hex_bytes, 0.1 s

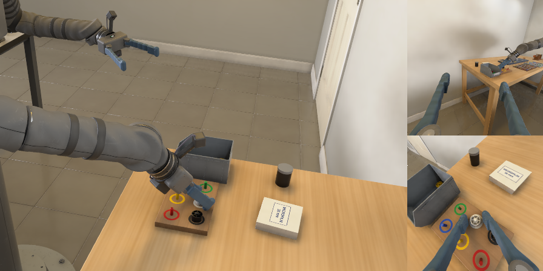R 45 655 797, 53 77 37, 57 0 -82, 36. L -165 536 1333, 74 7 -67, -68 12 -73, 124. Camera 690, 4 52 85, 100 -8 0

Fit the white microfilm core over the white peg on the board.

8707C37807D27FE838B4C800800800800800800000
